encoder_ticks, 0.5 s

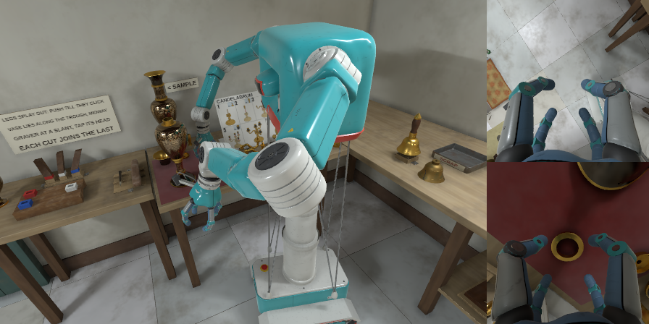R joints 56 58 -98 93 70 -48 125, 390 -346 62, 1 -1 -100, 36 -93 1, 81, tips 0 -47 123, 47 0 123, 0 47 123, -47 0 123. L joints 49 68 -74 126 -135 69 14, 394 282 204, 34 -1 -94, 42 -90 16, 56, tips 0 35 123, 34 0 123, 0 -34 123, -34 0 123. Torso joints 596. Base. Camera 294 861 735, -6 -85 -53, -99 12 -9
2683,2710,931,3102,2841,1506,3466,81,0,-47,123,47,0,123,0,47,123,-47,0,123,2604,2819,1202,3484,512,2830,2204,56,0,35,123,34,0,123,0,-34,123,-34,0,123,596,0,0,2048

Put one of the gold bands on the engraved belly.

2672,2696,932,3077,2845,1513,3449,82,0,-48,123,47,0,123,0,48,123,-47,0,123,2604,2819,1202,3484,512,2830,2204,56,0,35,123,34,0,123,0,-34,123,-34,0,123,596,0,0,2048
